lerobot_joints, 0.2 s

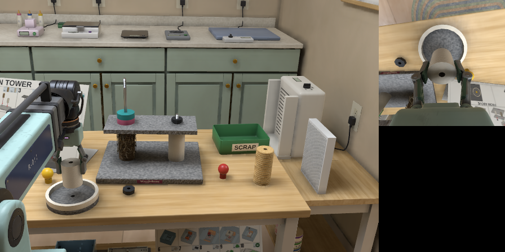R joints 7 92 40 40 0 -92 -3, 586 -61 824, 0 0 -100, 7 100 0, 55. Torso joints 543. Base. Camera -460 -279 1405, 91 -10 -39, -10 -99 3
{"j1.pos": 6.5, "j2.pos": 92.0, "j3.pos": 39.8, "j4.pos": 39.8, "j5.pos": 0.1, "j6.pos": -92.0, "j7.pos": -2.6, "grip.pos": 57, "t1.pos": 543.0, "forward.pos": 0.0, "left.pos": 0.0, "turn_left.pos": 0.0}

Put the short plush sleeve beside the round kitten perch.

{"j1.pos": 6.3, "j2.pos": 88.4, "j3.pos": 36.9, "j4.pos": 37.0, "j5.pos": 0.2, "j6.pos": -88.3, "j7.pos": -2.4, "grip.pos": 47, "t1.pos": 543.1, "forward.pos": 0.0, "left.pos": 0.2, "turn_left.pos": 0.0}
